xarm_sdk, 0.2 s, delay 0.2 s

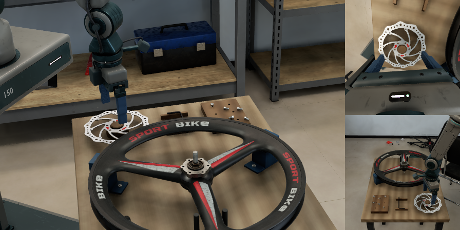R 432 -4 74, 0 0 -100, 78 -63 0, 104. Camera 1099 -1018 745, -39 77 -50, 90 42 -5
arm.set_servo_cartesian([432.1, -3.7, 73.9, -179.7, -0.1, 51.2])
arm.set_gripper_position(804)

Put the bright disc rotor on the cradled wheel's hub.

arm.set_servo_cartesian([432.6, -0.9, 35.7, -180.3, 0.2, 52.2])
